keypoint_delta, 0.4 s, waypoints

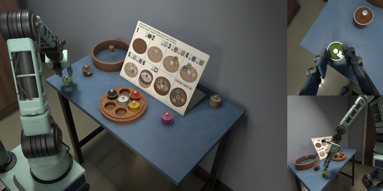R -384 964 1119, -3 91 42, 100 0 8, 36. Base. Camera 1053, 0 71 71, 100 0 0

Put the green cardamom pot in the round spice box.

R500519507501499500501499500 B500500500
